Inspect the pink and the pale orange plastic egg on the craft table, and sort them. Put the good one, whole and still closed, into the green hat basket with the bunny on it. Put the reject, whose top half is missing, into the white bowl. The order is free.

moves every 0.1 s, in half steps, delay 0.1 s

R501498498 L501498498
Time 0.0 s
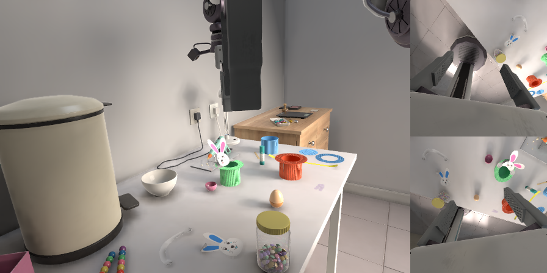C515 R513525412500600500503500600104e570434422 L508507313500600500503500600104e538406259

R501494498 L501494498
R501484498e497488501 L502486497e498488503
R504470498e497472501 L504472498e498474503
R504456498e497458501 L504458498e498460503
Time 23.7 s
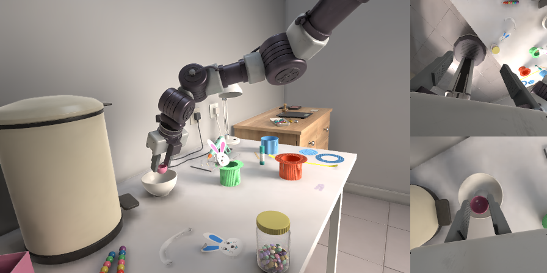C515 R459574429465587535572501570036e548497411 L508470313500600500503500600104e538369259

R488566514
R498554503
R500536500501500503506
R501518498
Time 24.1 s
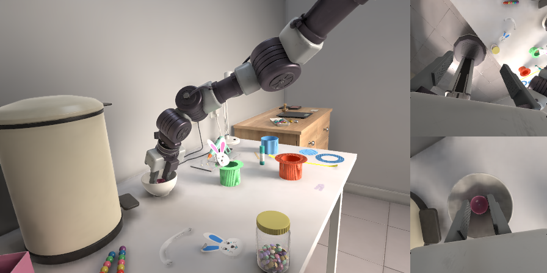C515 R456587432465587535572501570036e543500405 L508470313500600500503500600104e538369259

hold
hold
hold
hold
R506478494
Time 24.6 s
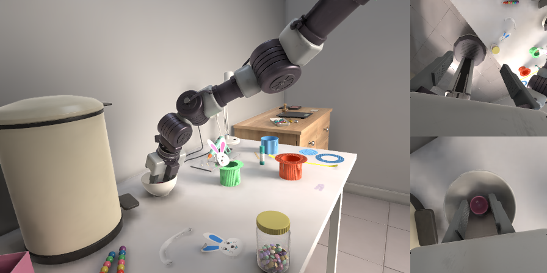C515 R456589432464586535572502570042e542501403 L508470313500600500503500600104e538369259

R510458490e514486524
R515430486
R521412480500500500540
R530408468500500500540
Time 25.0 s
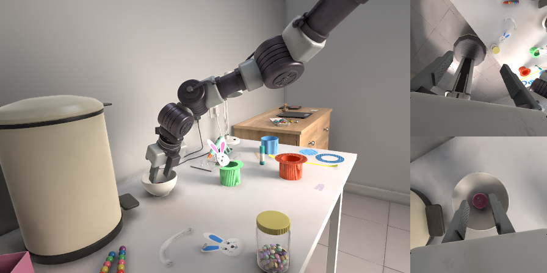C515 R458579430464586535572502570042e545499408 L508470313500600500503500600104e538369259

R537416459501500498540
R535438463501500498540
R528460472500500500535
R518482485
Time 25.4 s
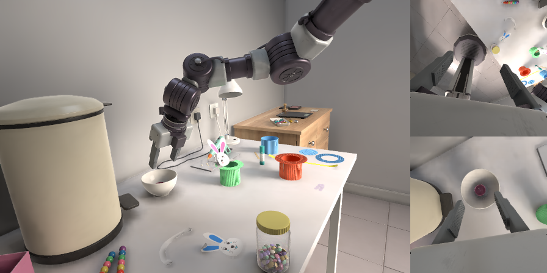C515 R464565423464586536572501570069e552497413 L508470313500600500503500600104e538369259

R508492493
hold
hold
hold
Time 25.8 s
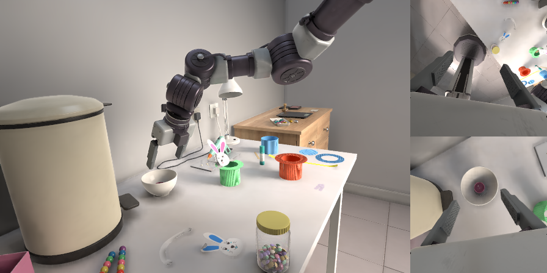C515 R465564422464586536572501570090e553497413 L508470313500600500503500600104e538369259

hold
hold
hold
hold
